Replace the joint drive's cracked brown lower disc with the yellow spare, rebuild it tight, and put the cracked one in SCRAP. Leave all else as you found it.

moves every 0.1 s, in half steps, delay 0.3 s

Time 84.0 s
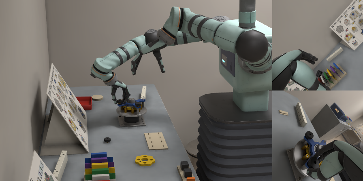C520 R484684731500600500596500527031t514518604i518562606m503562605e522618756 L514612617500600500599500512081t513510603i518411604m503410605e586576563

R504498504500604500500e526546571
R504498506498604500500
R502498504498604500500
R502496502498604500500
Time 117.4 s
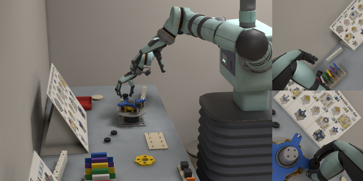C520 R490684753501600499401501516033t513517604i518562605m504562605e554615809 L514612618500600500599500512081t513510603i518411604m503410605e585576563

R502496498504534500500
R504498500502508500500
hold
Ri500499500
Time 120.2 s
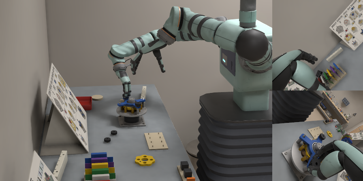C520 R490684753500600500551500414018t515525604i519555605m504557604e541621796 L514612618499600500599501512081t513510603i518411604m503410605e585576563

R500494492502394502500t498522491i498484494m500492497
R500494492500396502500t498519493i497486495m500493498e471490447
R502494492500394500500t497517494i497488496m500494498
R502494492502394500500t497516494i498488496
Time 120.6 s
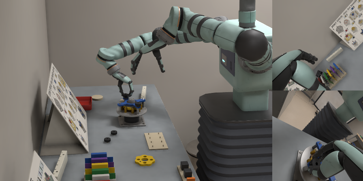C520 R490684754500600499599500486019t515525604i519554605m504557604e531621782 L513612618500600500599500512081t513510603i518411604m503410605e585576563

R504496492502394500500t497515495i499488496m501495498e490488486
R504496492502398500500e494480498
R506494492500434500500t497518494i499487496m501494498e498490500
R506494494500476500500t497520493i499486495e500498498
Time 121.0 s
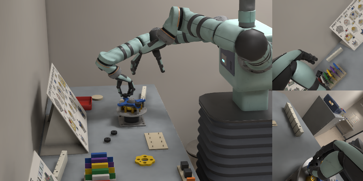C520 R489684753500600500585500553019t514524604i518555605m503557604e528619777 L513612618500600500599500512081t513510603i518411604m503410605e586576563

Ri499485495m500493498
hold
Rt498516494i499488496m501494498
R508496494500504500500t499506498i499496499m501498499
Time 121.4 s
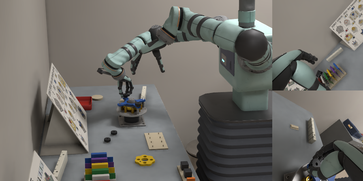C520 R489684753500600500566500576019t514524604i518555605m504557605e528617778 L513612618500600500599500512081t513510603i518411604m503410605e586576563

R506496496500508500500t500499500i500501500m500501500
R506496496498522500500t500499500i500501500
R506496496500540500500t500499500i500502500m500502500
R504496498500568500500t499498500i499502500m500503500
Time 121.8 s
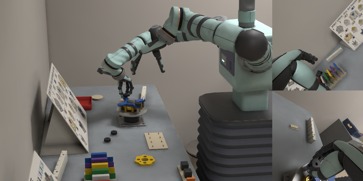C520 R489684753500600500568500574022t514523604i518556605m504558605e528617777 L513612618500600500599500512081t513510603i518411604m503410605e586576563

R502496498500592500500t499497500i499503500m500504500
R500496500500602500500t499497500m500501500
R502496502498604500500t500498500
R504498504498604500500
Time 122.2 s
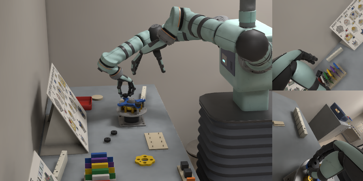C520 R490684752500600500595500533028t514520604i518560605m504561605e527616776 L514612617499600500599500512081t513510603i518411604m503410605e586576563

R502498504500604500500t500499500
R502498502500604500500i500501500m500501500e540520563
R504496502498604500500t499498501
R504496502498604502500
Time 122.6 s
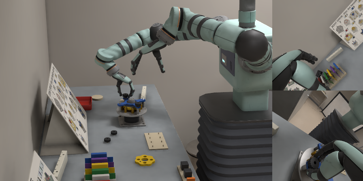C520 R490684753500600501589500455030t514518604i518561605m504561605e531616784 L514612617500600500599500512081t513510603i518411604m503410605e586576563

R502496502498604502500t499499500
R504496502498604502500
R504496500498604502500
R504496500498604502500
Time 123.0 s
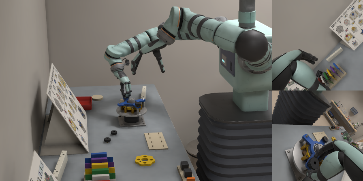C520 R490684753501600501530501405033t513516605i518562605m504562605e543617800 L514612618500600500599500512081t513510603i518411604m503410605e586577563

R504498502500602502500e531448527
R504496500500590502500
R504494496498574502500
R506496494498564502500e508496506
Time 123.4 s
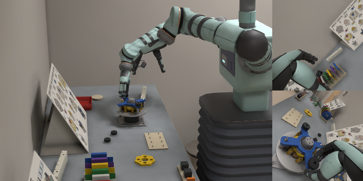C520 R490684753501600502453502412033t513516604i518562605m504562605e553608809 L514612618500600500599500512081t513510603i518411604m503410605e586576563

R506498494498570500500e516532512
R504498500500584500500
R500494502500594502500
R500494500500600504500
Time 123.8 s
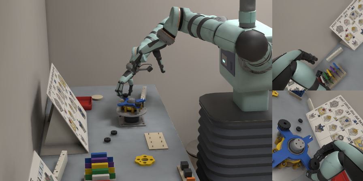C520 R490684752502600500414502449033t513516604i518562605m504562605e556606811 L514612617500600500599500512081t513510603i518411604m503410605e585577563

R500496498502604502500
R500496498502606500500
R502496496504584500500
R502496498504542500500
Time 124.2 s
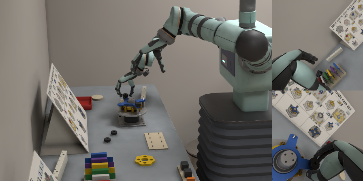C520 R490684753501600499405501531033t513516604i518562605m504562605e552615808 L514612618500600500599500512081t513510603i518411604m503410605e585577563

R504498500502512500500
hold
hold
hold
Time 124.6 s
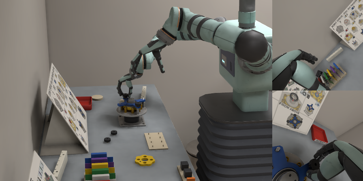C520 R490684753500600499418500557033t513516604i518562605m504562605e546619802 L514612617500600500599500512081t513510603i518411604m503410605e585577563

Rt500502500i500497500m500499500
Rt500505500i500495500m500496500
R502496500500496500500i500495500
R502496500500488500500t500504500i500496500m500496500
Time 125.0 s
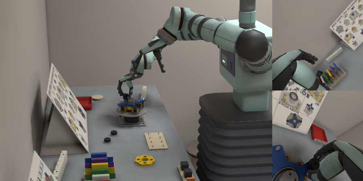C520 R490684753500600500418500557032t513517604i518561605m504562605e546619802 L514612617500600500599500512081t513510603i518411604m503410605e585577563

R504498500500474500500t500501501i500499500m500499501
R504498502500458500500t501515496i500489497m500496499
R502498502500432500500t503527490i499481493m500492497
R502496502500408500500t503533484i499477490m500489495
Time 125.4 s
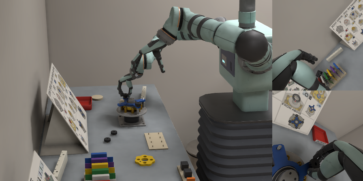C520 R490684752500600500412500548024t513521605i518557606m504558605e547619803 L514612617500600500599500512081t513510603i518411604m503410605e585577563

R502496502498396500500
R502496502498396500500t503533484i499475490m501488496
R502496502498410500500e504450506
R500496502498424502500t503528488i499478492m501490497
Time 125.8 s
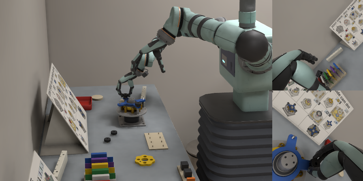C520 R490684752501600501401501487019t513524604i519555605m503556604e556613811 L514612617499600500599500512081t513510603i518411604m503410605e585577563

R498496504500432502500t501522492i503482494m500493498
R498496504500432500500t498515495i503487496m500496499e492512494
R498496502500428500500t496510497i500491497m500498499
R500496502498422500500t496507498i499493498m500499499
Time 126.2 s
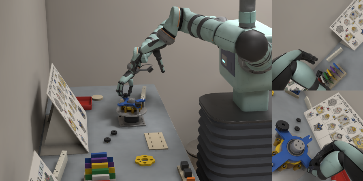C520 R490684753500600501431501427020t516523604i518556605m503556605e555605811 L514612617500600500599500512081t513510603i518411604m503410605e585577563

R500496500498410498500t496506499i499494499m500499500
R498496500498400498500t497507498i499493498
R498496500498396500500t499513496i499489497m501496499
R500496498500396500500t499515495i499488496m501495498
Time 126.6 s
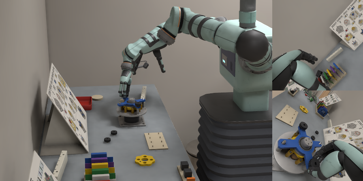C520 R490684753500600501479501402022t513522604i518556606m503557605e552613808 L514612617499600500599501512081t513510603i518411604m503410605e585577563

R500496498500394500500t499515495i499487496
R500496498500394500500t499518495i499486496m500494498
R500496496502394500500t500521493i499484495m500493498e444500419
R500496496502394500500i499483494
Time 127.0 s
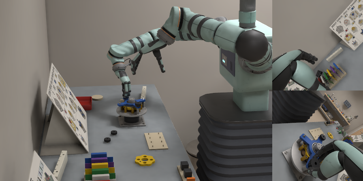C520 R490684753500600499555499416021t513523604i518556605m504556605e540620795 L514612618500600500599500512081t513510603i518411604m503410605e585577563

R500496496502394500500t500520493i499484495
R500496496502394502500t500517495i499486496m501495498e473494449
R502496496502394502500t499515495i498488496m501496498
R502496496502394500500t499512497i498489497
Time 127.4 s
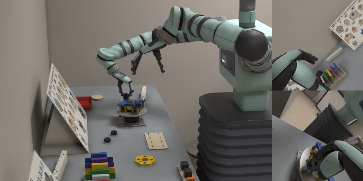C520 R490684753500600499600500490020t513523604i519556606m503556605e530620781 L514612618500600500599500512081t513510603i518411604m503410605e585576563

R502496496502394500500t499510497i498491497m500497499e494490490
R502496496502404500500e496480498
R502496498502444500500t499511497i499490497
R502496498500482500500t499515496i500488497m500495499
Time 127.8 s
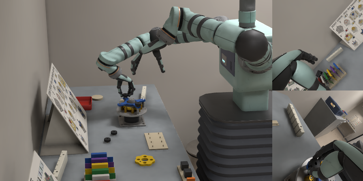C520 R490684753500600500582500557021t513523604i518556606m504557605e528619777 L514612618500600500599500512081t513510603i518411604m503410605e586576563

R504496498t500520494i499484495m500493498
Rt500520493i499483494m500493497
Rt500519494i499484495
Rt500512496i499490497m501496498
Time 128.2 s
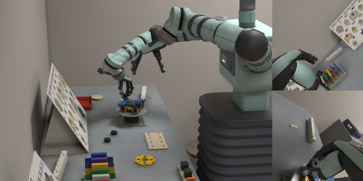C520 R490684753500600500566500575020t513523604i518556606m503556605e528617778 L513612617500600500599500512081t513510603i518411604m503410605e586576563

R504496498500504500500t500504499i499497499m500499500
R502496498500510500500t500499500i500501500m500501500
R502496498500526500500t500499500i500502500m500502500
R504496498500546500500t500498500i500502500m500502500
R502496500500572500500t500498500i500502500m500502500
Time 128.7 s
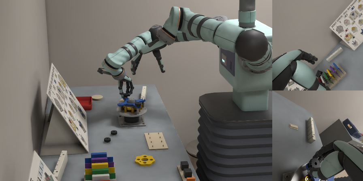C520 R490684753500600500567500574022t513522604i518557606m503557605e528617777 L514612618500600500599500512081t513510603i518411604m503410605e586576563

R502496500500594500500t500495500i499504500m500504500
R502496502500602500500t500496500
R502498504500604500500
R502498502500604500500i500500499
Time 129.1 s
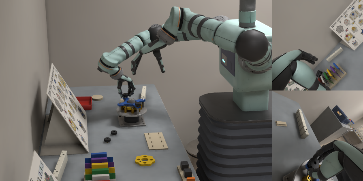C520 R490684752500600500592500538027t513520604i518560606m503559605e527615776 L514612617500600500599500512081t513510603i518411604m503410605e586576563

R502498502500604500500e531514553
R504496502498604500500
R504496502498604502500
R502496502498604502500
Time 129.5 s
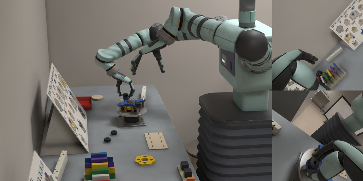C520 R490684752500600501592500461033t513517604i518562605m503562605e531616784 L514612617500600500599500512081t513510603i518411604m503410605e586576563

R504496502498604500500
R504496502498606500500
R504498502500604502500
R504498502500604502500
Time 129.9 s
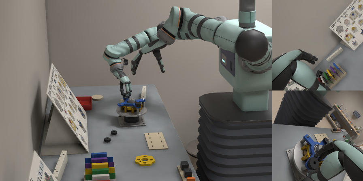C520 R490684753501600501527501404033t513517604i518562605m503562605e543615800 L514612618500600500599500512081t513510603i518411604m503410605e586576563

R504498500500600502500
R504496498498586502500
R506494496498570502500
R506496496498562502500
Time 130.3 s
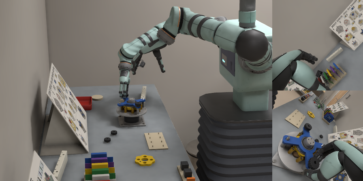C520 R490684753501600502458502409033t513517604i518562605m503562605e553607809 L514612618500600500599500512081t513510603i518411604m503410605e586576563

R506498496500570500500e514532510
R504496498500584500500
R500494500500594504500
R498494500502602504500
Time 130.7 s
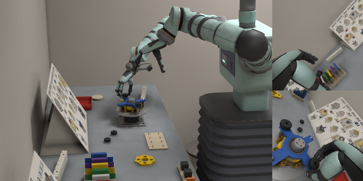C520 R490684753501600500417501444033t513517604i518562605m503562605e556605811 L514612617500600500599500512081t513510603i518411604m503410605e585576563

R500496498502606502500
R500498498502606500500
R502498498502580500500
R504496498504538500500
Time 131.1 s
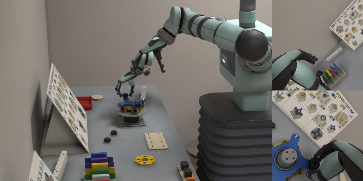C520 R490684753501600499401501514033t513517604i518562605m503562605e551615807 L514612618500600500599500512081t513510603i518411604m503410605e585576563

R504496500
hold
hold
Rt500505500i500496500m500496500
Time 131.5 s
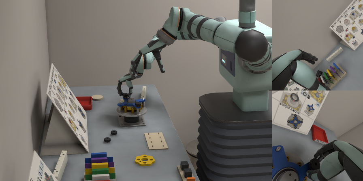C520 R490684752500600500418500557033t513517604i518562605m503562605e546619802 L513612617500600500599500512081t513510603i518411604m503410605e585576563

R502498500500498500500
R502498500500494500500m500496500
R502498500500490500500t500504500i500497500m500496500
R502496500500476500500t500499500i500501500m500501500
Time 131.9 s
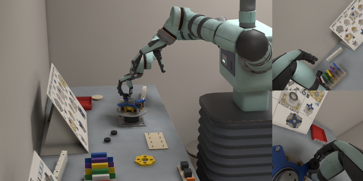C520 R490684753500600500418500557029t513519604i518560605m503560605e546619802 L514612617500600500599500512081t513510603i518411604m503410605e585576563

R502496502500458500500t502520494i499488497m500494498
R502498502498430500500t505539481i499475490m501487495
R502498502498408500500t507548467i499467483m501482492e543464539
R502496502498396500500t506545469i500469484m501484493
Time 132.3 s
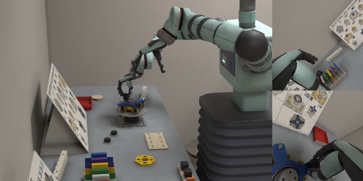C520 R490684752501600500408500540023t513522604i518557605m503557605e549617804 L514612617500600500599500512081t513510603i518411604m503410605e585576563

R502496502498396500500t505543473i499470485
R500496502498410502500t504538478i499473488m501485494e506458506
R500496500498426502500t502532484i499478491m501488496
R500496502500434500500t501526489i499483494m501491497
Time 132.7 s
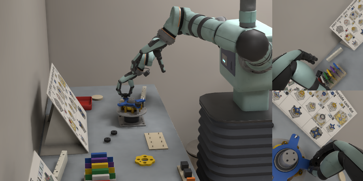C520 R490684753501600501403501477018t514525604i518556605m503556604e556609811 L514612618499600500599501512081t513510603i518411604m503410605e585576563

R498496502500434500500t499519493i499487496m500493498e488506492
R498496500500430500500t498511497i499492498m500496499e492540494
R498496500498424500500t497507498i499495499m500498499
R498496500498412500500t496506499i499497500
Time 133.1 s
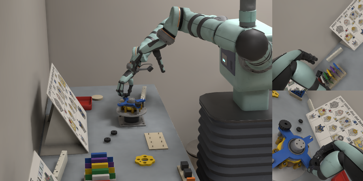C520 R490684753501600501430501428019t515524604i519556605m504556605e555605810 L514612617500600500599500512081t513510603i518411604m503410605e585576563

R500496500498400500500t497508498i499495499
R500498498498394500500t497513496i499491498m500496499
R500498498500394500500t499520493i499486496m501493498
R500496498500396500500t499522492i499485495e434514428
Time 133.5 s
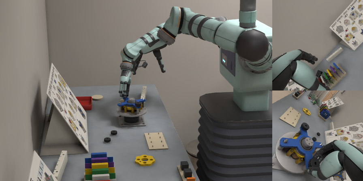C520 R490684753500600501486501401022t514523604i518557605m503556605e550615806 L514612618499600500599501512081t513510603i518411604m503410605e585576563

R500496496502396498500i499485495m501492497
R500496496502394500500
R500496496502394500500t500520493m500493497
R502496496502394500500i500486496
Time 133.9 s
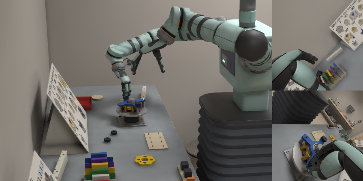C520 R490684753500600499568500427020t513524604i518557605m504556605e537619792 L514612618500600500599500512081t513510603i518411604m503410605e585576563

R502496496502394500500t500519494i500487496e471492445
R502496496502394500500t499518494m500494498
R502496496502394500500t499517494i499488496
R502496498500394500500t499516495i499489497e494492490
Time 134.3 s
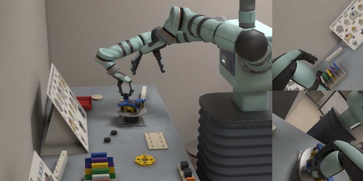C520 R490684753500600499600500498020t513524604i519556605m503556605e529619779 L514612617500600500599500512081t513510603i518411604m503410605e586576563

R504496498500402500500m501495498e498486502
R504496498502438500500
hold
hold
